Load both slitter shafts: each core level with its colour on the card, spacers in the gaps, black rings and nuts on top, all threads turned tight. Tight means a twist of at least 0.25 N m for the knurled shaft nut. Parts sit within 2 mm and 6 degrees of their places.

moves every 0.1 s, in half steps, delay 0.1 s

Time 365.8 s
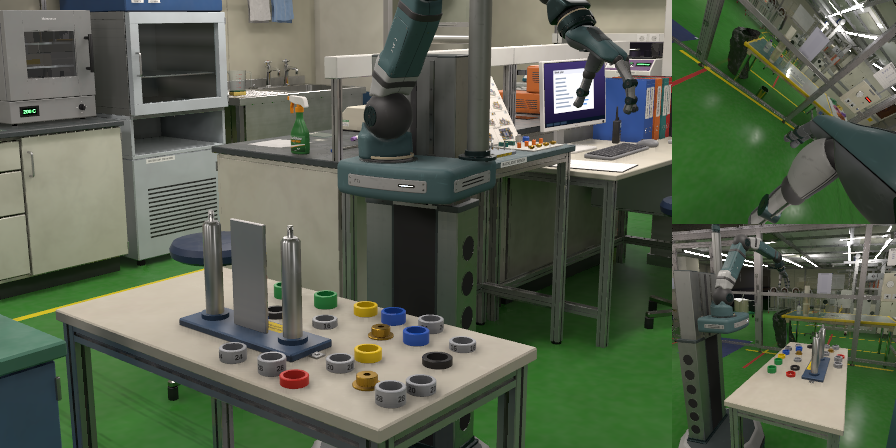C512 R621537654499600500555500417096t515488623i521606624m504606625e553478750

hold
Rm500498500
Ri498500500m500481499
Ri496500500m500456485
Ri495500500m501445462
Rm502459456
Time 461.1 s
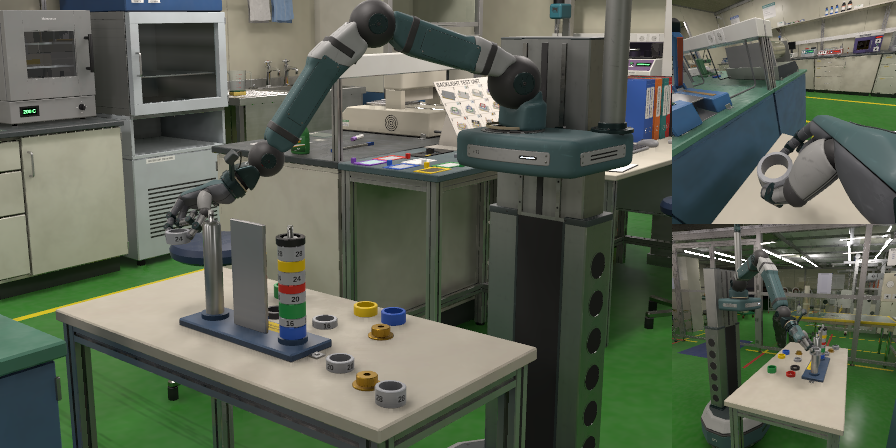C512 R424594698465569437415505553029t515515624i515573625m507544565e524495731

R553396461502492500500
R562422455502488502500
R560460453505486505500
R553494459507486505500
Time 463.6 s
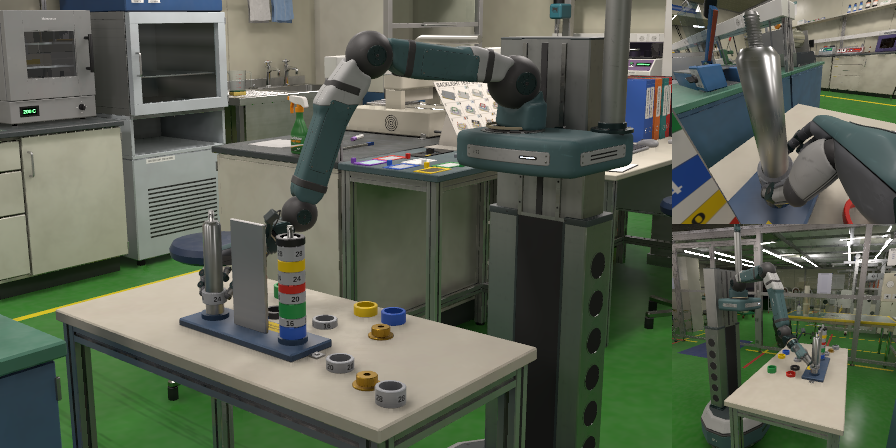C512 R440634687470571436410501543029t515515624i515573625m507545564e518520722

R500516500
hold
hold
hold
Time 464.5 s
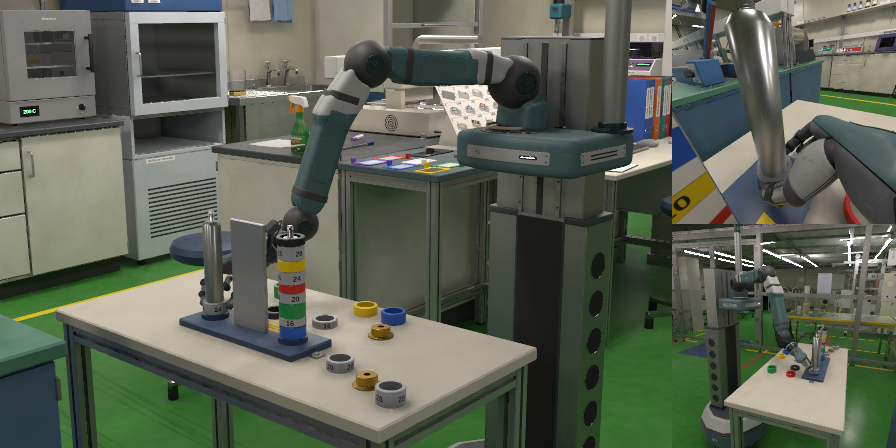C512 R441636689470571436410500543032t515513625i515575626m507545564e518521723

R527468556500508500500t500490500i500512500m500499504
R541480575500510500500t500494500m500500506
R550498590500514500500m500500506
R555512591500514500500i500502500m500500506
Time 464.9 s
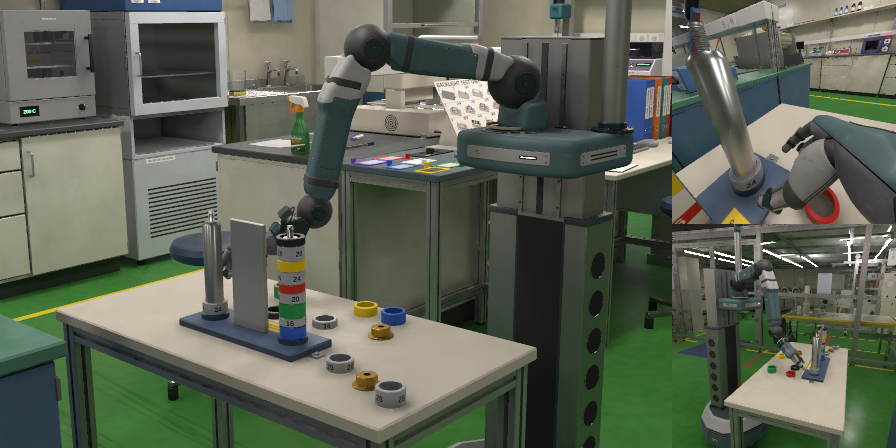C512 R449632705465571439414500551044t515506625i515587626m507544569e518512730

R554516585500514500500
R544516567500512500500m499499503
R530512549500508500500t500501500
R516506529
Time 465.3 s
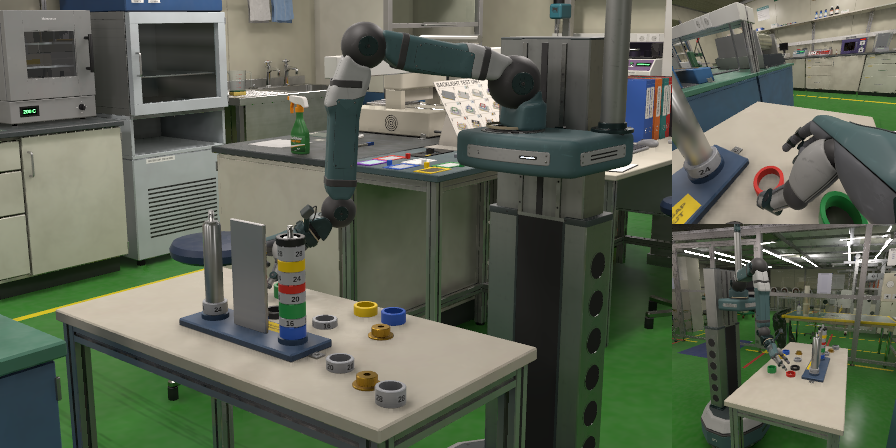C512 R458635720459571442419500558044t515506625i515587626m506543574e517513737

R506502511500502500500
R503500504
hold
hold
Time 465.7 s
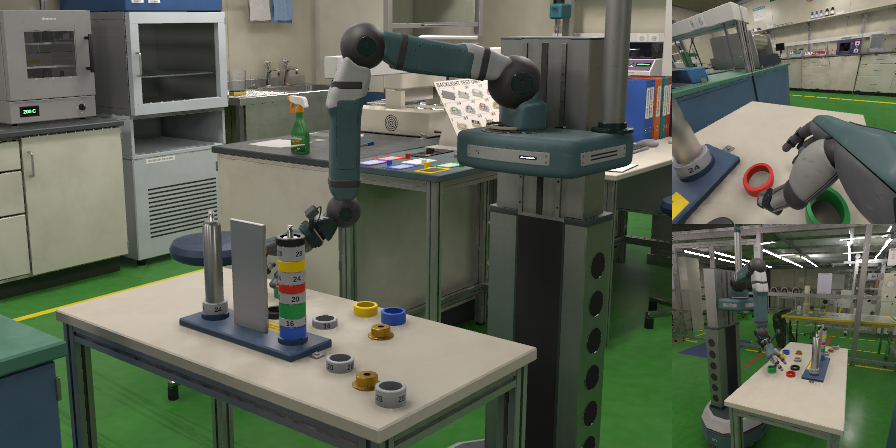C512 R459635721459571443419500559044t515507625i515587626m506543574e516513738

hold
R489520484500498500500t500504500i500497500
R478538470500494500500
R477542466500494500500t500504500i500497500
R480534471500494500500t500504500i500497500
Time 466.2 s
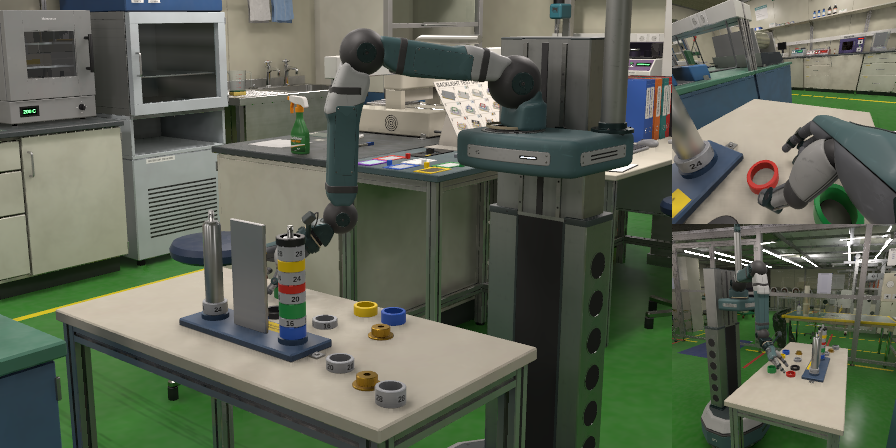C512 R456640717460571442417500556039t515510625i515585626m506543574e515519735

R488520482i500496500
R494508491t500503500
R500504498t500503500i500496500
Rt500503500i500495500
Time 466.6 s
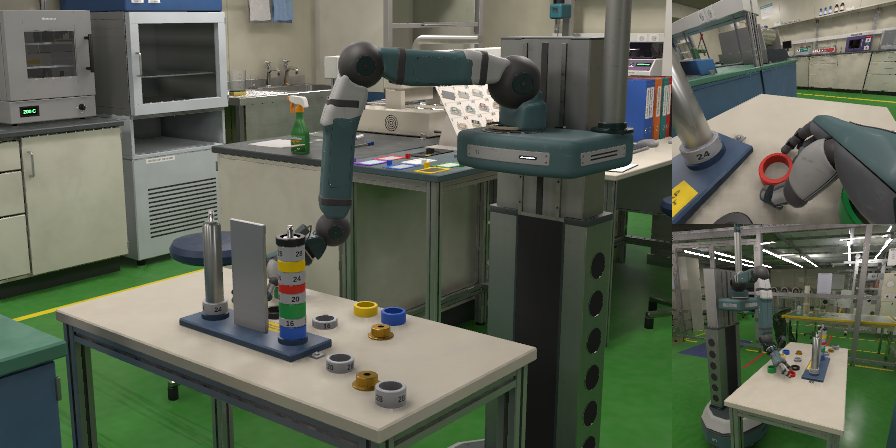C512 R454644713461571441416500555033t515514625i515580626m506543574e515523733

R500500500t500504500i500495500
Rt500504500i500494500
Rt500501500i500497500
R500496500t500505499i500494499m500500499
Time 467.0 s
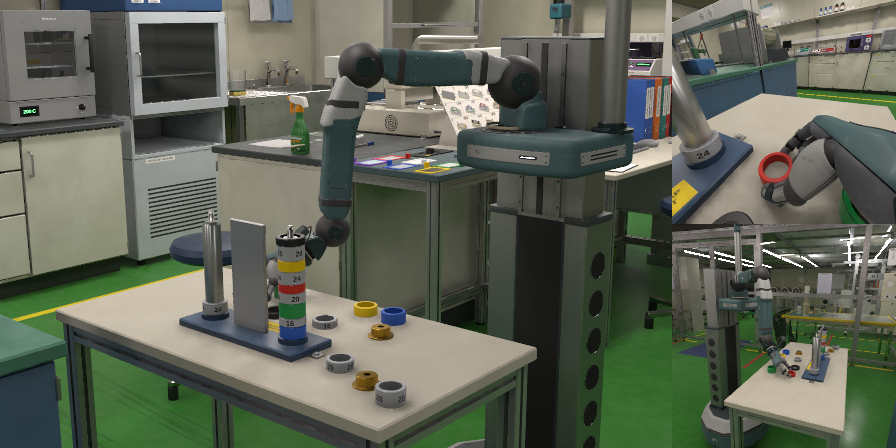C512 R454644713461571441416500555030t515515625i515577626m506543574e515523733

R500486500t501509498i501490498m501500497
R500470500t501510498
R497442495498500500500t501512499i501490499m500500497
R491416487m500500497
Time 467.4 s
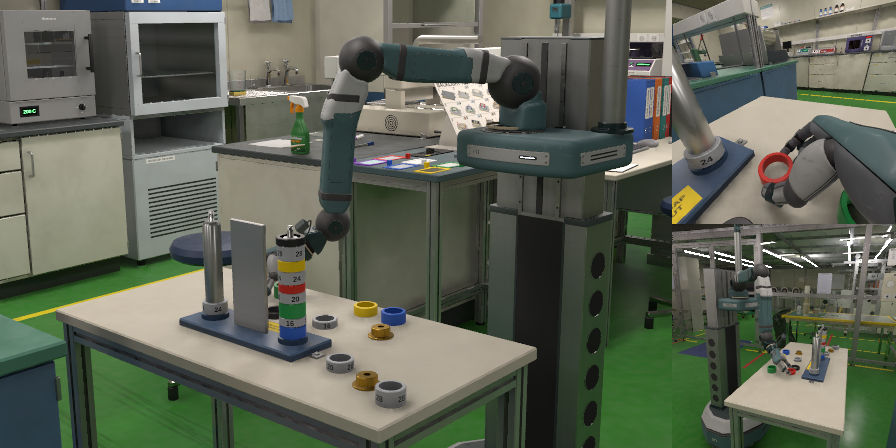C512 R453637713461570440416500555028t515516624i515575625m506543571e516516734

R488392480496498501500t501511499m500500497
R485376474496498501500i501489498m500500497
R484370471494498501500
R484372469494498501500m500500497
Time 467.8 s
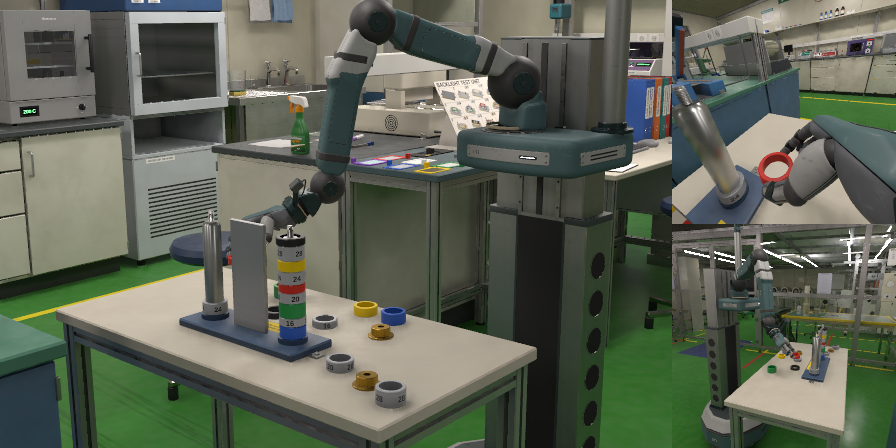C512 R450612708461568438416501554028t515517624i515576626m506543567e524495733

R480372463496496501500
R477376458498494500500m500500497
R473396448500492500500
R469424437502488500500
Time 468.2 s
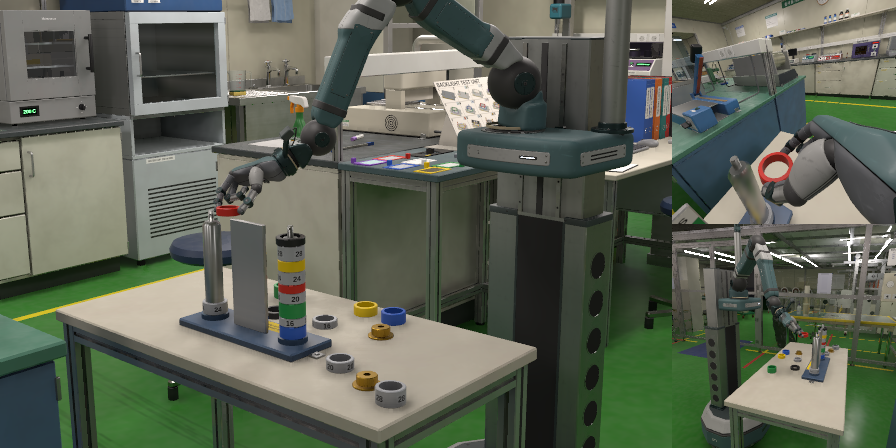C512 R446586699463567436414502551028t515517624i515576625m506543564e536478732

R467464435506486499500t500510499m500501499
R470496441508486498500
R480506463506490499500
R493504483
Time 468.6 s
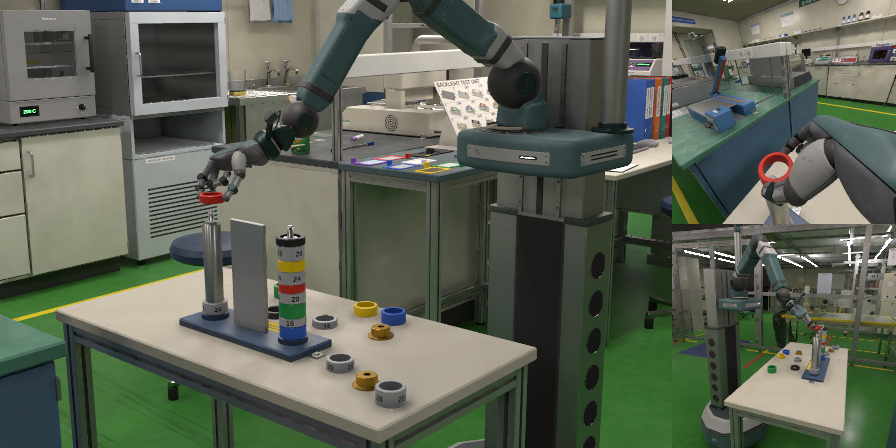C512 R440582688470571436410501543029t515516625i515575625m506544563e536479728

hold
hold
hold
R500514500
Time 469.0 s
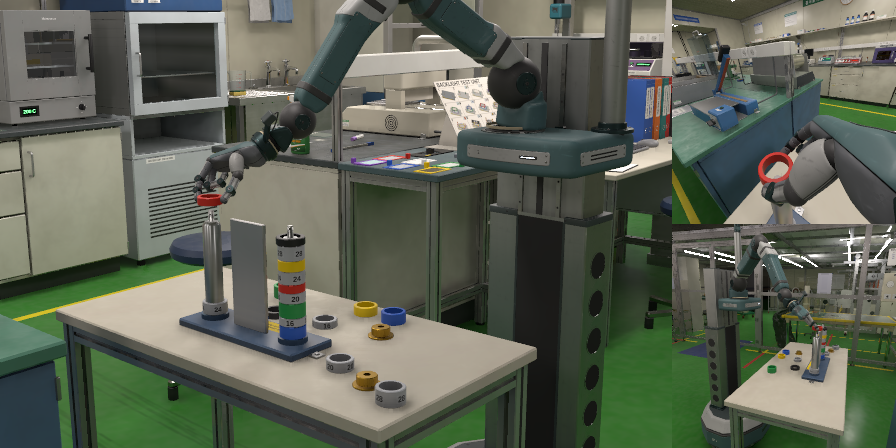C512 R440583687470571436410500543029t515516625i515575625m506544563e536479728

R502530500
R500546498
R500562500
R500576500
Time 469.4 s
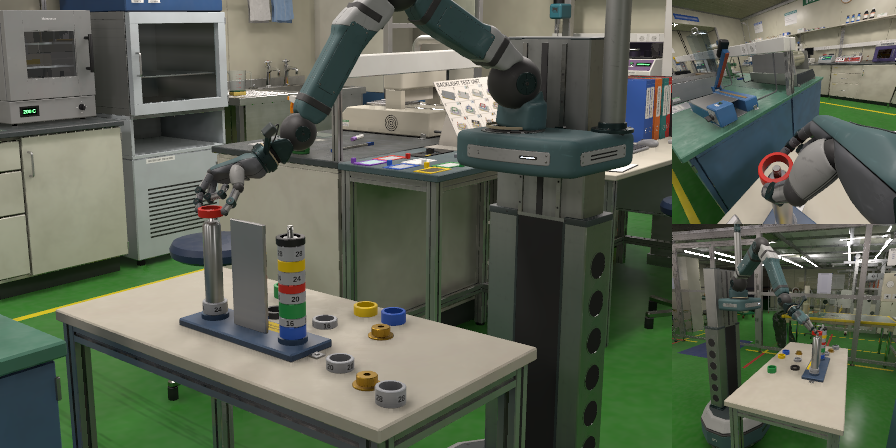C512 R440594687470571436410500543029t515516625i515575625m506544563e531486726

R500586502
R500596500
R500604500
R500604502
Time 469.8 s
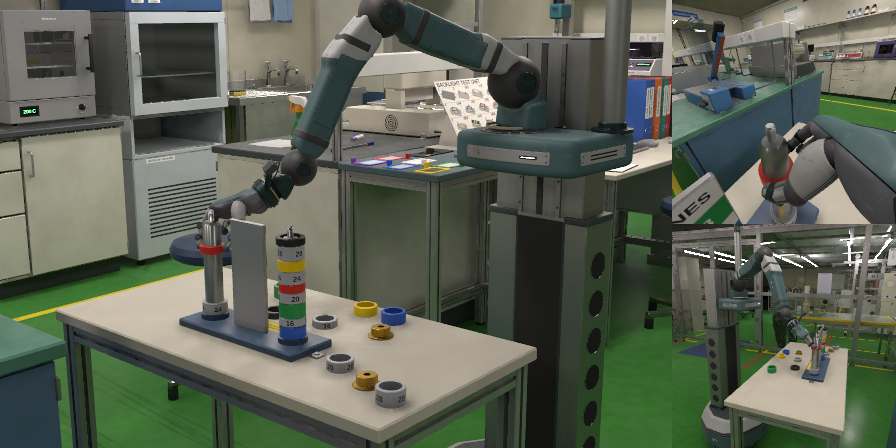C512 R440613687470571436410501543029t514516624i515575625m506544563e524501724

R500598502
R500578502
R500554502
R500532502
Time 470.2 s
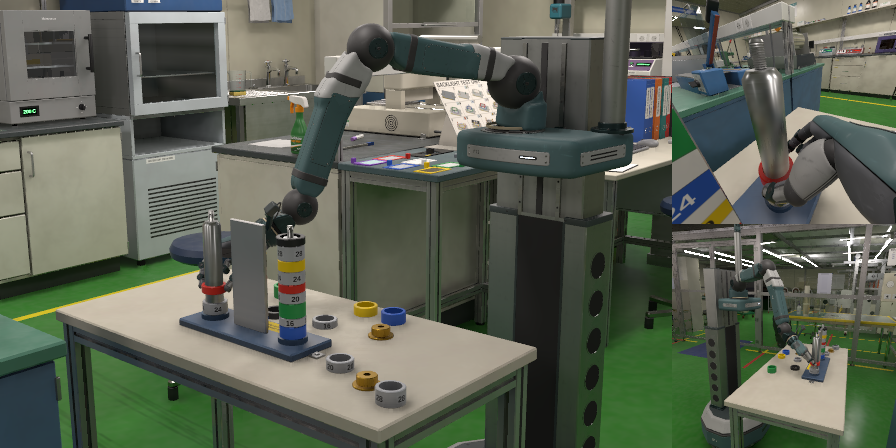C512 R440630687470571436410500543029t514516624i515575625m506544563e519515722

R500518502
hold
R500502500
hold
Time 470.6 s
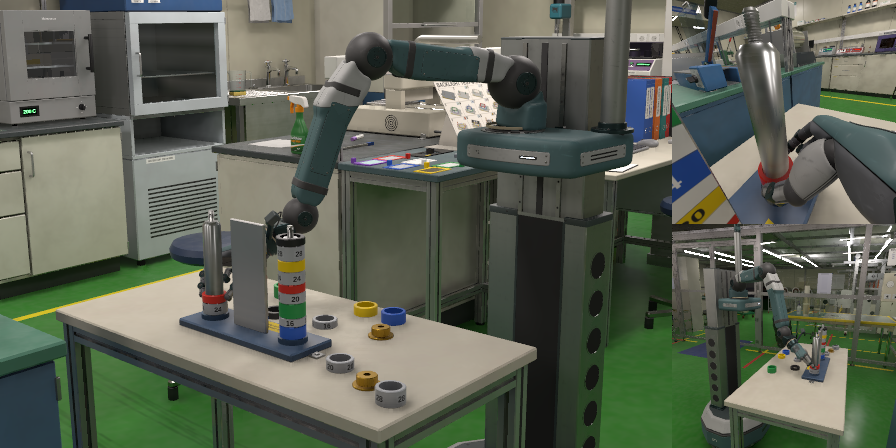C512 R440632687470571436410500543029t515516625i515575625m506544563e519518722

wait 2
Rt501508499i501492499m500501500
R500502502t500503500i500497500m500501500
R502496510t500499500i500501500m500499500
R510488520500502500500t500497500i500503500m500499500
R525478532500504500500t500495500i500505500
R543470534498504500500t500491500i500510500m500499505
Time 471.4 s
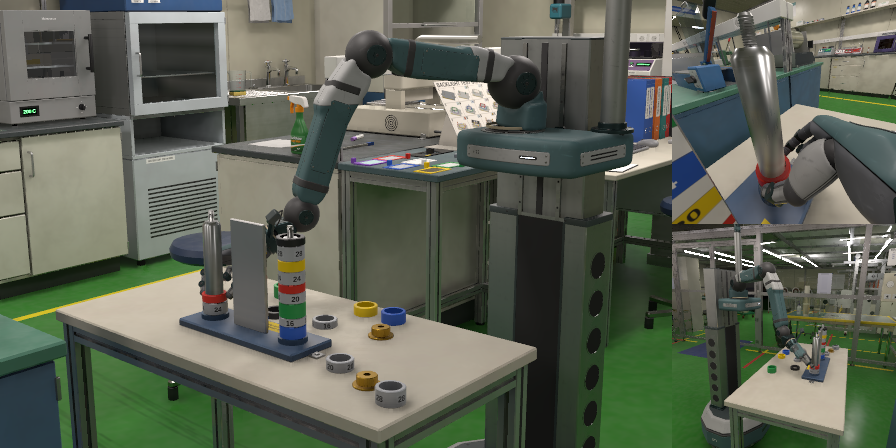C512 R443630691469571436410500544033t515513625i515579626m506544563e519514724

R573474510498500500500m500500506
R597484483496494499500t500496500m500501507
R610492458496488499500m500500506
R615498443496484499500m500500505
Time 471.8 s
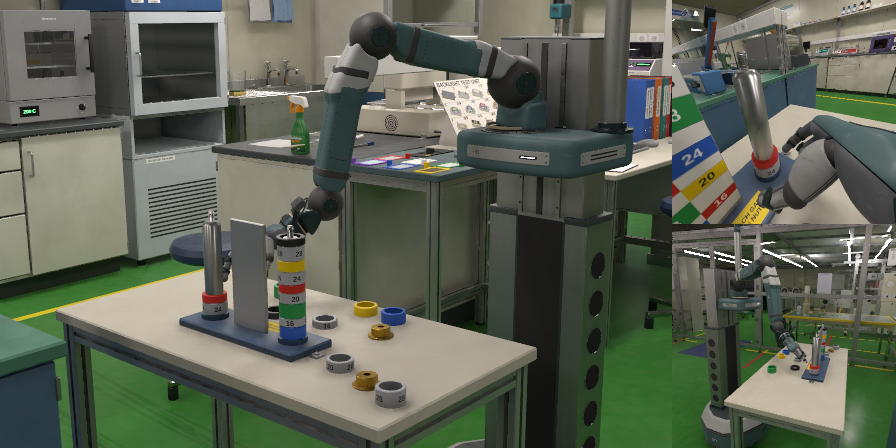C512 R462625689471569434409501541044t515507625i515586625m506544571e523505721

R613502433496482499500
R608506426495480497500
R602508417497478496500m500500501
R598508409498474498500
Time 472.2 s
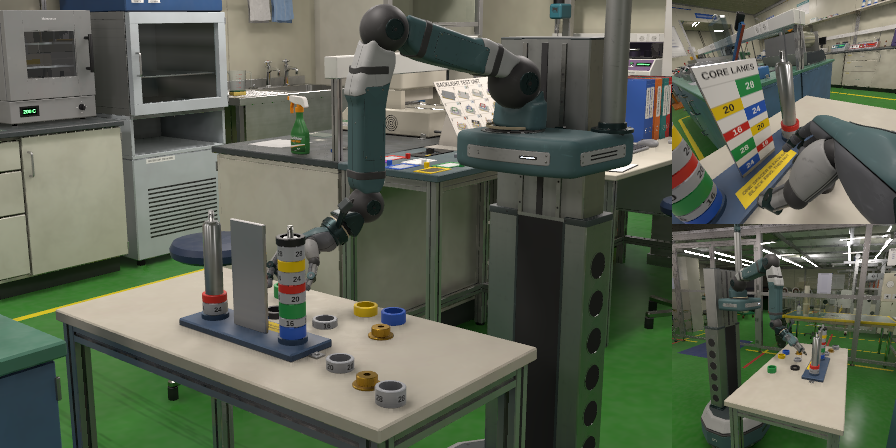C512 R482626677480568429405503530044t515507625i515587625m506544574e529504709

R590508401498472498500
R581510394500472498500
R572510388500472500500
R562510382500472500500
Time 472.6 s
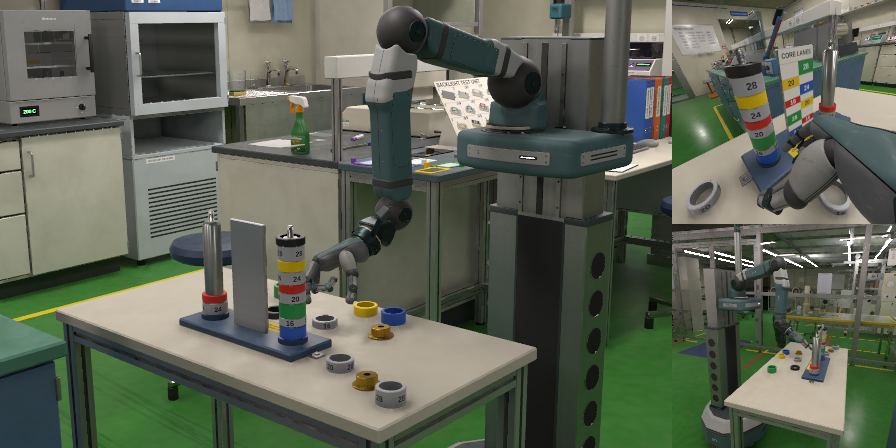C512 R501628656495568426401504510043t515507625i515587625m506544574e538506695

R553510375502472502500
R544510373502474502500
R538508372502476502500
R534508373503478504500
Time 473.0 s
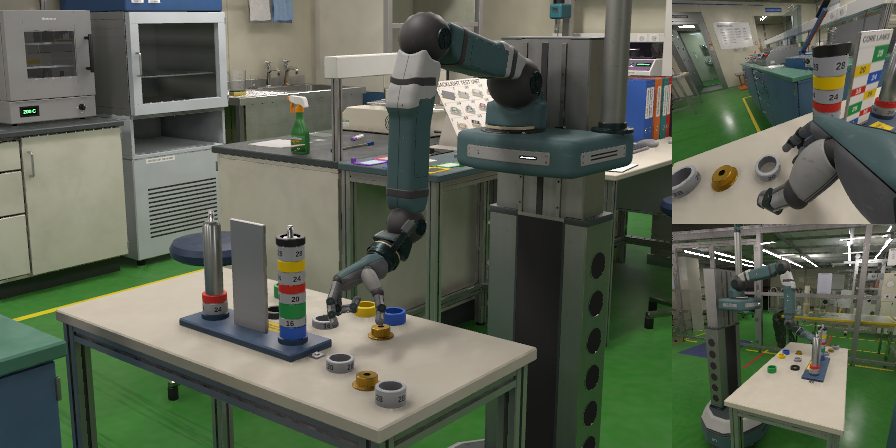C512 R512630629509569428401503490043t515507625i515587625m506544574e547510684

R528510376503478504500
R522508384503482504500
R516506407501486504500
R511504435500490502500
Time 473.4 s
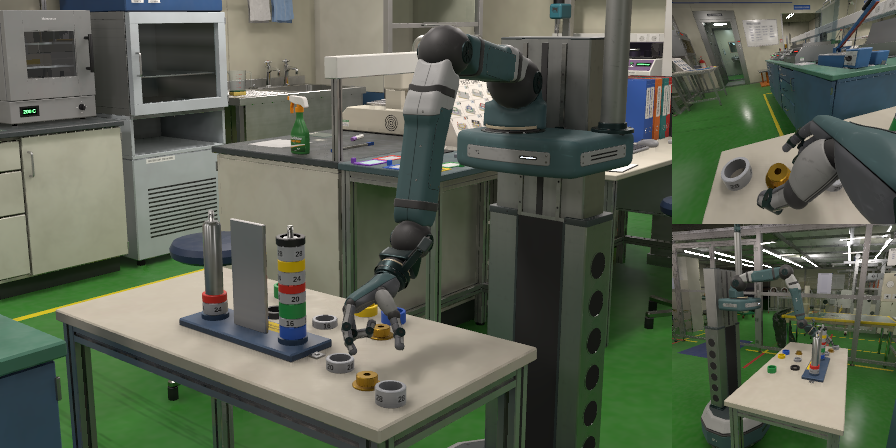C512 R518632603518570431403501476043t515507625i515587625m506544574e554517677

R503500465
R499500486500498500500
R499500496
hold
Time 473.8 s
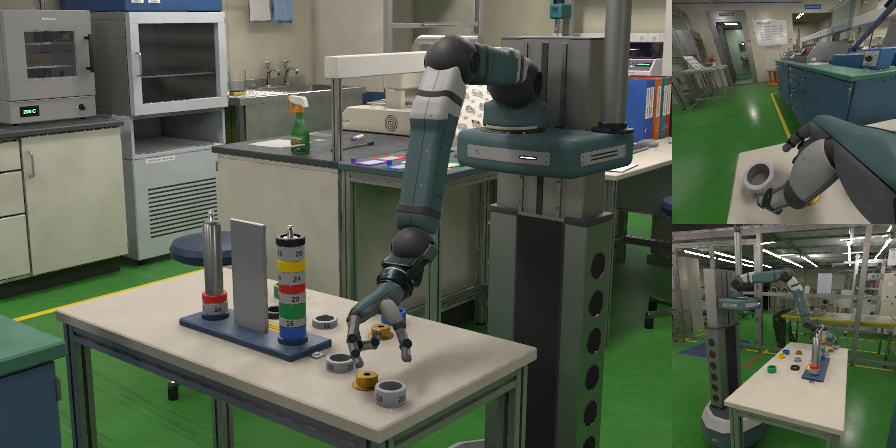C512 R519633597520571432404500472043t515507625i515587625m506544574e556519676

hold
hold
hold
R505518483500498500500t500503500i500495500
R509536464500496500500
